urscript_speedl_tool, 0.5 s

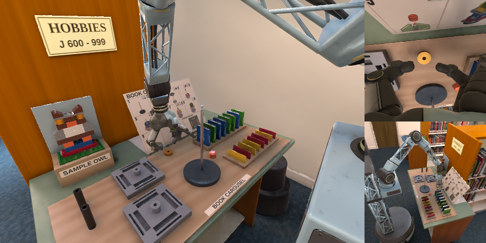R -84 445 679, 7 100 4, 83 -8 55, 48, tips 0 -37 158, 30 125 157, 0 34 160, -30 125 157. Camera 499, -2 43 90, 100 5 0

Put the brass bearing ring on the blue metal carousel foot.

speedl(in_tool([0.002, 0.000, 0.018, 0.00, 0.00, 0.00]), a=5)
rq_move(174)
set_thumb([0.000, 0.000, 0.000])
set_index([0.000, 0.000, 0.000])
set_middle([0.000, 0.000, 0.000])
set_ring([0.000, 0.000, 0.000])
